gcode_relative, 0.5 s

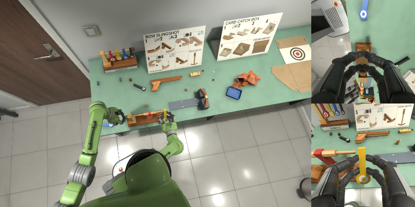R 301 -413 969, 81 -23 -55, -31 -95 -6, 10, tips 18 -15 145, 18 11 146, -18 12 146, -18 -14 146. L 409 -150 1001, -8 -24 -97, 95 -30 0, 0, tips 19 6 146, 18 -7 146, -18 -8 146, -18 4 146. Base. Camera 120 -241 2052, 25 -14 -96, -47 -88 0

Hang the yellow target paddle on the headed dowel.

T1 G91 G1 X7.1 Y23.1 Z0.2 A0.0 B0.0 C0.0 S0.0
T2 G91 G1 X0.0 Y-0.7 Z0.2
